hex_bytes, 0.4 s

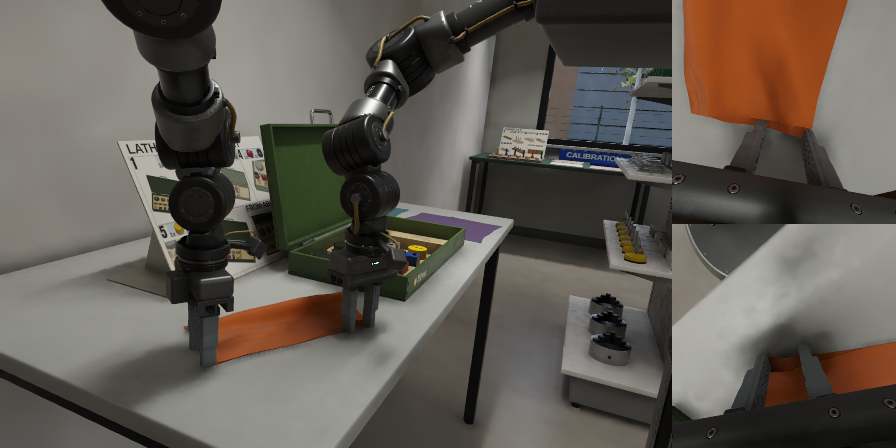R 59 335 748, -1 100 1, -76 0 -65, 33. L -162 335 627, 0 100 0, 52 0 -85, 40. Base. Camera 348, 2 23 97, 100 -7 0

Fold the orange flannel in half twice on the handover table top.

7FF80080080481C7FFBBD8067FF800800800800B34800800800
